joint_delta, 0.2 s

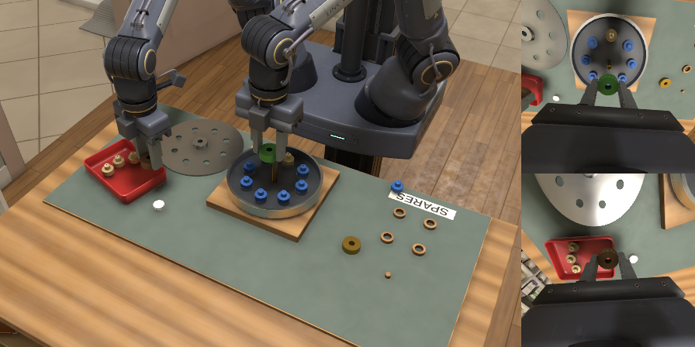R joints -11 40 -7 75 -17 68 27, 557 -187 83, 0 0 -100, 25 97 0, 37. L joints -47 39 -30 82 -1 71 22, 480 39 138, 0 1 -100, 0 100 1, 37. Torso joints 498. Base. Camera 1171 414 822, -63 -36 -69, -49 87 -1

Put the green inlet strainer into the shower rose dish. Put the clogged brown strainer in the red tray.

R538518492462507505477490 L501499500500500500499464 B500500500
